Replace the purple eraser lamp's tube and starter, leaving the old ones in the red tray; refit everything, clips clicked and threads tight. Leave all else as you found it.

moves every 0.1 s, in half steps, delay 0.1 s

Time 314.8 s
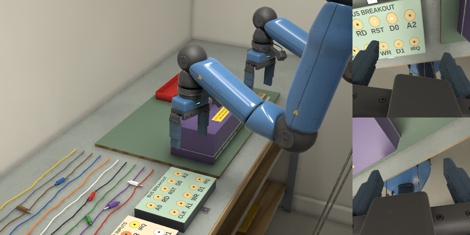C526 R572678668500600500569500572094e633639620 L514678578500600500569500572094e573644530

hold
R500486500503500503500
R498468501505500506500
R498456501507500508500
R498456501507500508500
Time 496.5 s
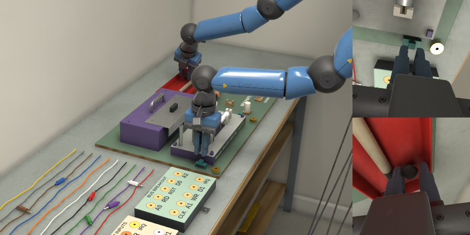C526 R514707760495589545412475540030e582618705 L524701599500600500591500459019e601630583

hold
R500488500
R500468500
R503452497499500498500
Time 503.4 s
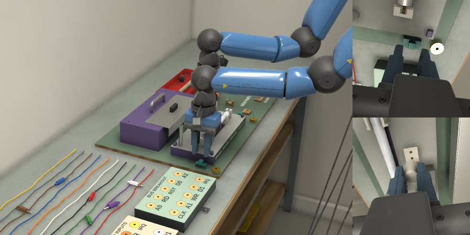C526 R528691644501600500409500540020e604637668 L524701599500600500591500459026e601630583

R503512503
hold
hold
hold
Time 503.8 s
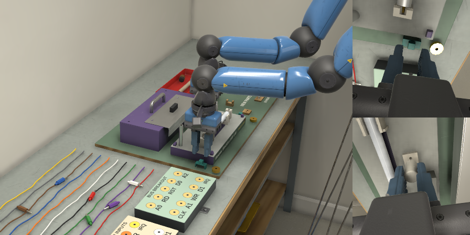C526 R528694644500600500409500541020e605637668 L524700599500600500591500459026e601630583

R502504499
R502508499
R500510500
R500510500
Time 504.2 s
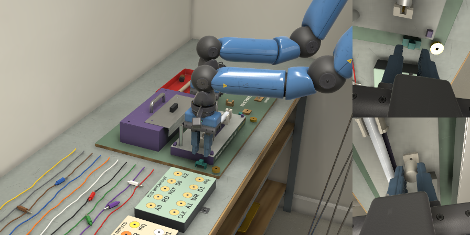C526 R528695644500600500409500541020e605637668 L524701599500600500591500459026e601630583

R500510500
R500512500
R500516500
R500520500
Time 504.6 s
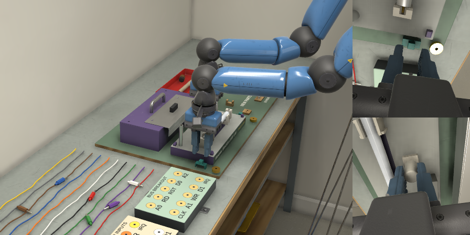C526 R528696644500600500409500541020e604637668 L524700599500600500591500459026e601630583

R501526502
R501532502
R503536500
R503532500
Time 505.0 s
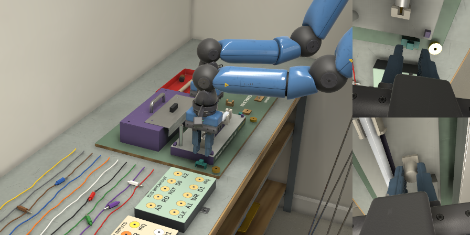C526 R528697644499600500409499541020e604637668 L525700599500600500591500459026e601630583

R503532500
hold
R501518502
R501508502
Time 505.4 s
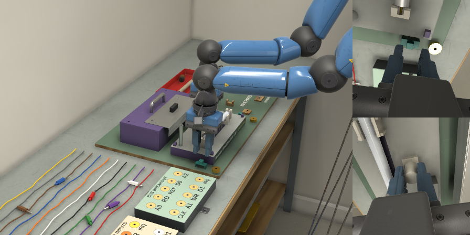C526 R528698644499600500409499541020e604637668 L525700599500600500591500459026e601630583

R501502502
R503498500
R503496500
hold
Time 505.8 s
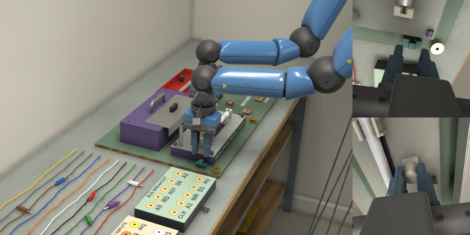C526 R528698644500600500409500540020e605637668 L524701599500600500591500459026e601630583

hold
R503498500
hold
hold
hold
R501498502500500500500
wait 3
R503498500500500500510
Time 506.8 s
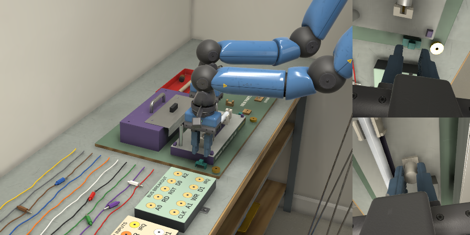C526 R528698644500600500409500541020e605637668 L524700599500600500591500459026e601630583

R503498500500500500508
hold
hold
R500500500
hold
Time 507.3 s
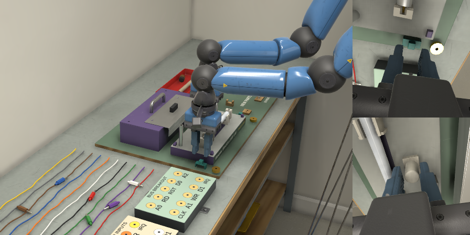C526 R528698644500600500409500541028e605637668 L524700599500600500591500459026e601630583

R500494500
R500476500
R503458503502502499500
R512452514
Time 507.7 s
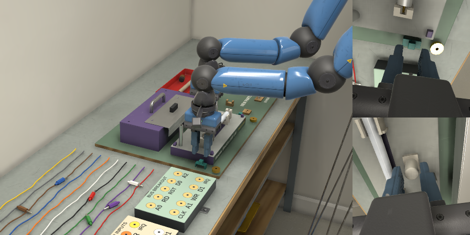C526 R528694644500600500409500541028e605637668 L524701599500600500591500459026e601630583

R525456526
R542466545
R558476563
R567490574
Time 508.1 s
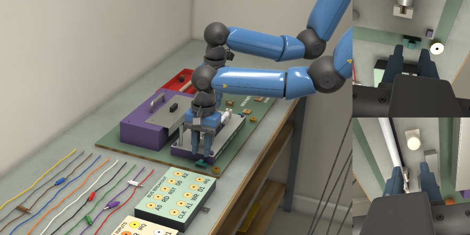C526 R535685652500600500409500541028e610640671 L524701599500600500591500459026e601630583

R567506574
R565528571
R562546565
R555556560
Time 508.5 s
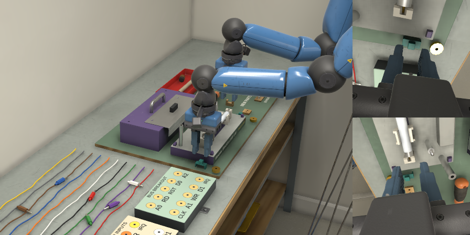C526 R550689668500600500409500541028e626645677 L524700599500600500591500459026e601630583

R550556554
R538544541
R527528527
R512514514
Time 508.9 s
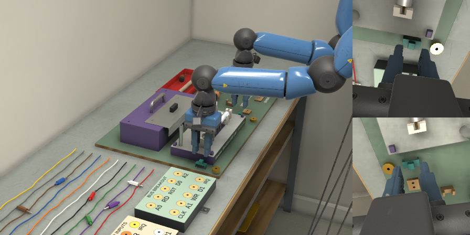C526 R560699679500600500409500541028e639646679 L524700599500600500591500459026e601630583

R503504503500500500500
hold
hold
R500516500 L501516502
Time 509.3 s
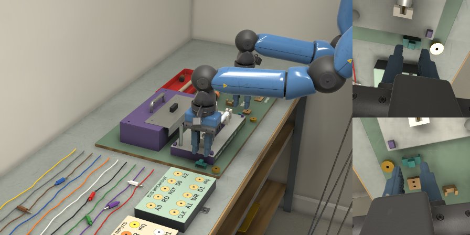C526 R561701680500600500409500541028e640646679 L524700599500600500591500459026e601630583

R500532500 L503532500
R500534500 L503534500500502500500
R500528500 L500526500
R500516500 L498514501
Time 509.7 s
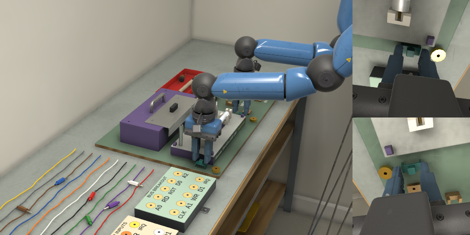C526 R561707680500600500409500541028e640646679 L524707599500600500591500458026e600629583

hold
hold
hold
hold
R500500500500498500472 L502500499500500500474
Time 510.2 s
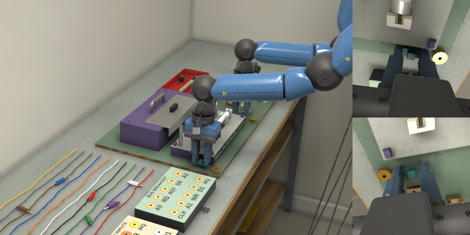C526 R561708680500600500409500541028e640646679 L524708599500600500591500458026e600629583

hold
R500498500500500500500
R500498500
hold
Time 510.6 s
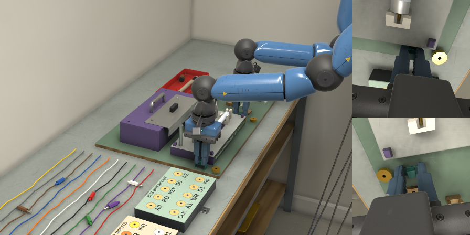C526 R560708680500600500409500541014e640646679 L524708599500600500591500458011e600629583

hold
R500496500 L500496500
R500480500 L500482500
R499462498 L500462503
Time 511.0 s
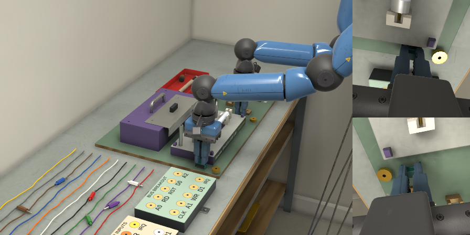C526 R560707680500600500409500541011e640646679 L524707599500600500591500458010e600629583

R495442491 L501442510
R487426479 L506430519
R472432458 L511432543
R459446438 L515442566
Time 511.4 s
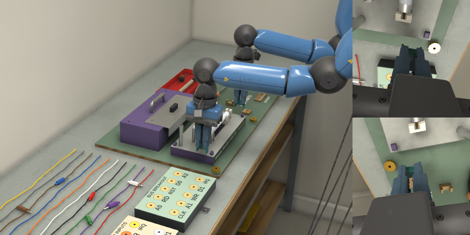C526 R558694676500600500409500541011e638646679 L525694603499600500591500458010e603630583

R450456427 L517454581
R450466427 L517466581
R459486441 L515488566
R472508456 L511510546
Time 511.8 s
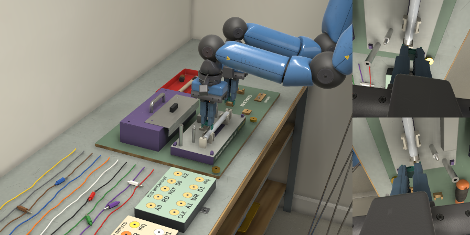C526 R547685661500600501409500541011e625644676 L529685620500600500591500458010e604630590

R483524475 L507526526
R495532491 L502530509
R500522500 L501520502
hold
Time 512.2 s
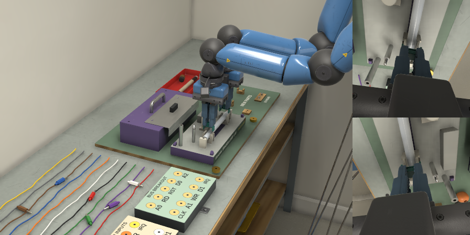C526 R544691656501600500409500541011e621643674 L530690624500600500591500458010e603629593

hold
hold
R502506499500502500500 L500506500500498500500
R502514499 L500514500
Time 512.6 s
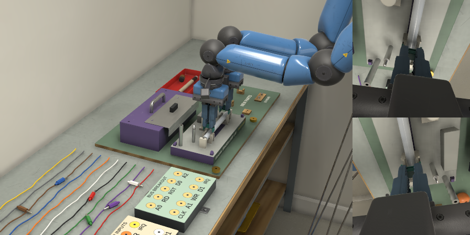C526 R544691656500600500409500541011e621643674 L530691624500600500591500458010e603629593

R500516500 L500516500
R500514500 L500514500
R500508500 L500508500
R500502500
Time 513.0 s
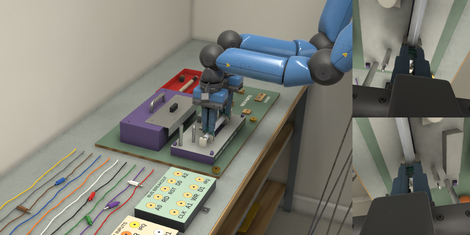C526 R544694656500600500409500542011e622644674 L530694624500600500591500459010e603629593

hold
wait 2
R501506502 L501508502
R501514502 L503516500
R500516500 L503518500
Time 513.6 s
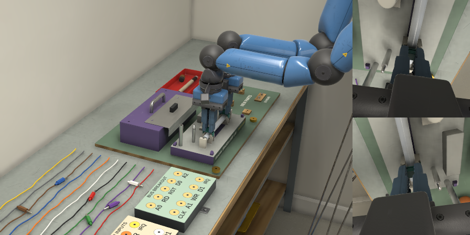C526 R544695656500600500409500541011e622644674 L530695624500600500591500459010e603629593

R502520499 L503526500
R500524500 L503530500
R501528502 L504534499
hold
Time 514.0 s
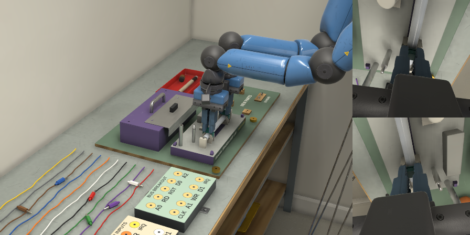C526 R544695656499600500409499542011e622643674 L530695624498600500591502459010e603628593

R500526500 L504532499
R500514500 L503518500
R500504500 L501504502
R500498500 L501498502
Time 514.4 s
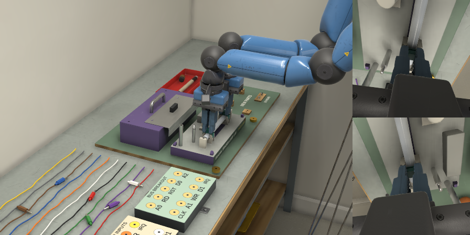C526 R544695656499600500409499542011e622644674 L530695624499600500591501459010e603629593

R500494500 L501494502
hold
L501492502
hold
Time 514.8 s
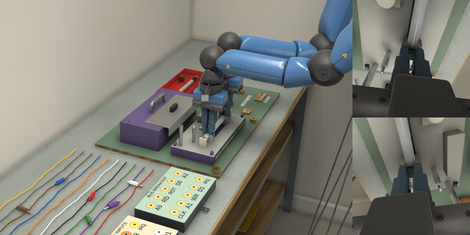C526 R544695656500600500409500542011e622644675 L530695624500600500591500459010e603629593

hold
R503498500 L503498500
hold
hold
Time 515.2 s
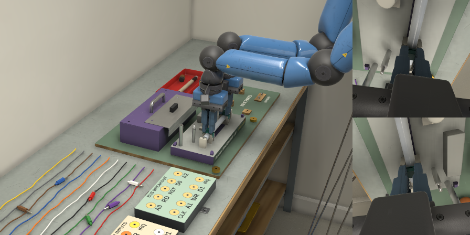C526 R544695656500600500409500542011e622644675 L530695624500600500591500459010e603629593

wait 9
R503498500500500500515 L503498500500500500515
hold
hold
hold
